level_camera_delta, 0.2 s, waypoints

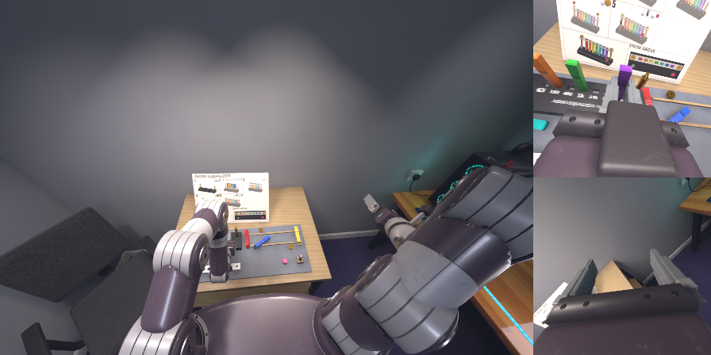R 410 523 388, 20 41 89, 84 40 -37, 94. L -196 810 434, -8 39 92, 100 1 9, 17. Base. Camera 930, 0 70 72, 100 0 0

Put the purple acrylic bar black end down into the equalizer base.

R500500500 L501500504501500499483 B500500500
